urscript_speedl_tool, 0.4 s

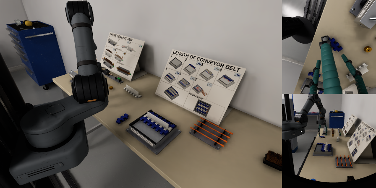R -263 545 807, 4 99 -11, -41 12 90, 102. Base. Camera 589, 0 55 84, 100 1 0

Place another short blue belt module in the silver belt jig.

speedl(in_tool([0.001, 0.008, 0.050, 0.00, 0.00, 0.00]), a=5)
rq_move(53)
set_base([0.000, 0.000, 0.000])
